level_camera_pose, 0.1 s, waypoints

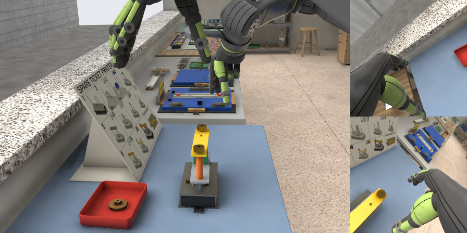R 104 279 954, 0 100 0, -15 0 99, 96, tips 15 -11 123, 23 103 125, 6 104 125, -10 39 62, -21 39 57. L -19 103 553, 0 100 0, 100 0 -5, 96, tips 15 12 123, 21 -106 124, 4 -106 125, -13 -107 122, -28 -104 102. Base. Camera 513, -1 33 94, 100 3 0
R526570488500600500485500599096t500500500i500500500m500500500r500500500l500500500 L495526388500600500600500495096t500500500i500500500m500500500r500500500l500500500 B500500500

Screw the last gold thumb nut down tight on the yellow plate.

R537563487500600500438500578096t500498500i501502499m500503500r499501503l500500502
